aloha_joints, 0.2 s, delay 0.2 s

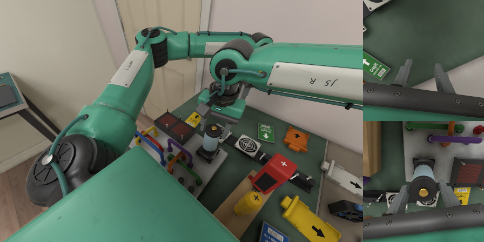R joints 113 -4 -90 99 -68 84 -91, 379 166 156, 0 0 -100, -24 97 0, 59. L joints 105 34 -102 80 103 -89 6, 684 211 112, 0 0 -100, 62 78 0, 43. Torso joints 481. Base. Camera 115 57 473, 51 48 -72, 68 -73 0
[1.830, 0.588, -1.774, 1.390, 1.793, -1.553, 0.103, 0.39, 1.967, -0.075, -1.575, 1.733, -1.187, 1.473, -1.595, 0.53, 0.481, 0.000, 0.000, 0.000]

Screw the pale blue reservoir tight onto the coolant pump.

[1.830, 0.587, -1.774, 1.389, 1.793, -1.553, 0.103, 0.39, 1.953, -0.075, -1.563, 1.733, -1.198, 1.489, -1.698, 0.50, 0.481, 0.000, 0.000, 0.000]
